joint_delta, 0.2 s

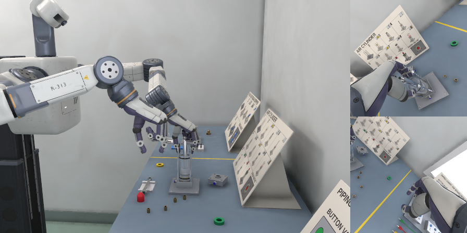R joints 55 81 -41 117 77 -71 25, 499 -370 272, 0 0 -100, 99 17 0, 18, tips 16 24 124, 16 70 126, 6 44 74, -10 40 66, -22 40 59. L joints 94 20 -106 103 53 -72 92, 561 1 152, -1 -1 -100, -100 2 1, 35, tips 15 -22 125, 24 -72 126, 6 -71 125, -10 -40 63, -21 -39 56. Torso joints 709. Base. Camera 629 -1146 517, -9 98 -20, 100 9 -1

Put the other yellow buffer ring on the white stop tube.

R500500500500500500500501t500500500i500500500m500500499r500500500l500500500 L506502505502508496496499t500500500m500500500r500500502l501500501 B500500500
